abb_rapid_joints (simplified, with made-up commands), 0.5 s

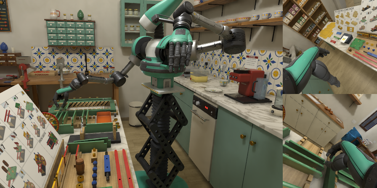R joints 35 18 -37 85 -3 -67 49, 618 -139 964, 22 -3 -97, 95 -20 22, 13, tips 15 33 125, 24 61 126, 7 60 125, -10 41 65, -22 40 58. L joints 76 132 -51 123 85 -83 52, 235 567 1279, 1 0 -100, -57 -82 -1, 96, tips 15 12 123, 21 -106 124, 4 -106 125, -13 -107 122, -28 -104 102. Torso joints 381. Base. Camera 614 1180 1366, -37 -89 -25, -92 38 2
T_ROB_R: MoveAbsJ [34.7,17.7,-36.7,84.8,-2.5,-66.9,49.3], v10, fine, tool0;
T_ROB_R: g_MoveTo 12.8;
T_ROB_R: Set_thumb [14.5,32.9,124.7];
T_ROB_R: Set_index [23.7,61.2,125.7];
T_ROB_R: Set_middle [6.8,60.3,124.8];
T_ROB_R: Set_ring [-9.8,40.9,64.6];
T_ROB_R: Set_little [-21.7,39.8,57.7];
T_ROB_L: MoveAbsJ [75.7,131.5,-51.2,123.0,84.8,-82.8,51.8], v10, fine, tool0;
T_ROB_L: g_MoveTo 96.0;
T_ROB_L: Set_thumb [15.1,12.0,123.1];
T_ROB_L: Set_index [21.1,-105.7,124.2];
T_ROB_L: Set_middle [4.0,-106.3,125.3];
T_ROB_L: Set_ring [-12.5,-106.9,121.6];
T_ROB_L: Set_little [-28.2,-104.4,102.2];
Set_torso [380.7];
Set_base [0.0,0.0,0.0];

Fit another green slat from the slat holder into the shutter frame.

T_ROB_R: MoveAbsJ [48.5,3.0,-37.1,59.2,4.0,-69.5,44.2], v300, fine, tool0;
T_ROB_R: g_MoveTo 12.9;
T_ROB_R: Set_index [23.6,61.7,125.7];
T_ROB_R: Set_ring [-9.8,39.9,65.6];
T_ROB_R: Set_little [-20.7,38.8,59.7];
T_ROB_L: MoveAbsJ [75.8,131.6,-51.1,123.2,84.9,-82.9,51.8], v10, fine, tool0;
Set_base [0.1,0.1,0.0];
